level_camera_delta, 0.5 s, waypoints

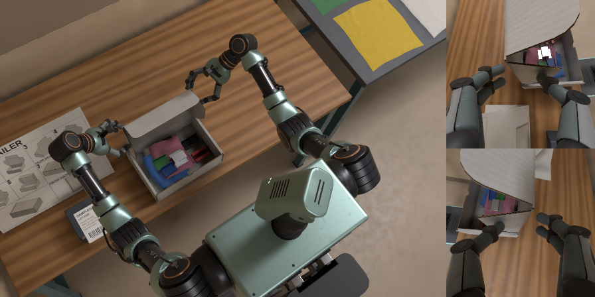R -1 1433 774, -60 73 -34, -64 -18 75, 49, tips 0 -34 145, 12 32 147, -12 32 147. L -237 1435 607, 52 73 44, 49 17 -85, 48, tips 0 33 146, 12 -32 146, -12 -32 147. Base. Camera 2476, 6 93 37, 100 -6 0

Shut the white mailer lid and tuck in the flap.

R487500491500489500499t500501500i500500500m500500500 L513499510501512500501t500500500i500500500m500500500 B500500500
